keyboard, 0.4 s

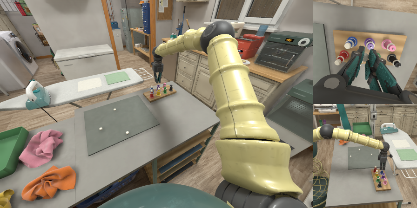R 11 480 885, 0 100 0, 95 1 32, 13. Base. Camera 626, 0 65 76, 100 0 0

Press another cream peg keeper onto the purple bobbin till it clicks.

> d10 r1 w18 x13
